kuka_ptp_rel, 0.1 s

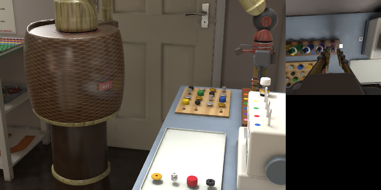R joints -36 46 31 64 -1 38 3, 591 404 120, 1 0 -100, 56 -83 1, 25. Torso joints 363. Base. Camera 1300 -800 608, -70 63 -34, 67 74 -1

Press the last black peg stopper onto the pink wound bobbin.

PTP_REL {A1 0.03, A2 -3.01, A3 1.05, A4 2.83, A5 -0.02, A6 -0.88, A7 0.00}
GRIP(50.3)
